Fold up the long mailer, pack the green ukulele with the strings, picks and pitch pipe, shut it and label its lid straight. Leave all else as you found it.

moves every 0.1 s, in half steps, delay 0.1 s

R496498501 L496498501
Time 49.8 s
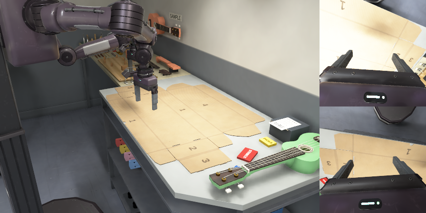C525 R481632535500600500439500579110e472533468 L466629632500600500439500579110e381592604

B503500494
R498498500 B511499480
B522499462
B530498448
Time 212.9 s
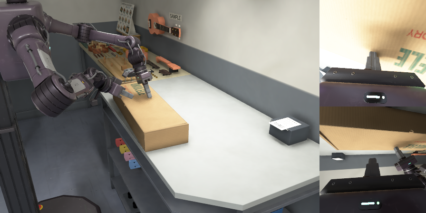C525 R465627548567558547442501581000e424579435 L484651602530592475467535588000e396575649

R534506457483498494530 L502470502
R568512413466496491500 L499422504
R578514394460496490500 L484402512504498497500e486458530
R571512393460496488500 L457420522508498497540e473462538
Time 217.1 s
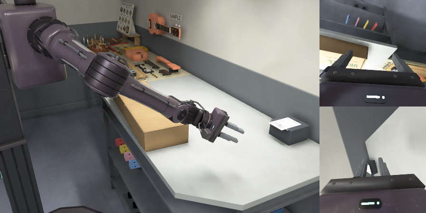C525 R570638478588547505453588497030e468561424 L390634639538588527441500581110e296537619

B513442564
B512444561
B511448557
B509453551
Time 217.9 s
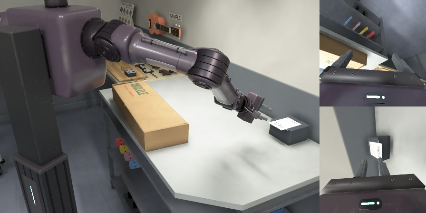C525 R609638522581547535457588481030e533561436 L384634610526588539417500556110e303537558

B501495506
hold
hold
hold
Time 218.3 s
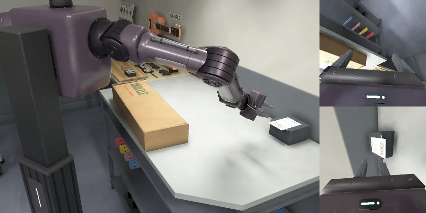C525 R610638525581547536458588480030e534561437 L384634609525588539416500554110e304537556

hold
hold
hold
hold
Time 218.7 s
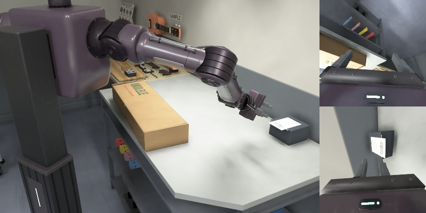C525 R610638525581547536457588480030e534561437 L384634609525588539416500555110e304537556

hold
R506528499508500483500
R518558495515502465500
R519570493517502461500
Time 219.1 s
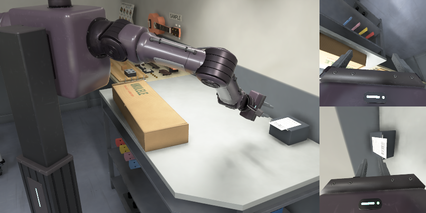C525 R611640525583542537462591483030e534564438 L384634609525588539416500554110e304537556

R521560495517502461500
R525544504514500468500
R528526512510500474500
R526510512
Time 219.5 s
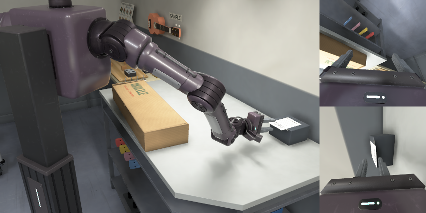C525 R618654525591511540490599495030e528592456 L384634609525588539416500554110e304537556

R520504509501500496470
R513498504
hold
R500498498
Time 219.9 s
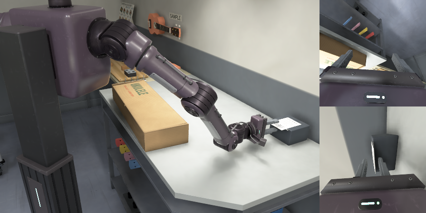C525 R622655527591507540494600497030e527594460 L384634609525588539416500554110e304537556

hold
hold
hold
hold
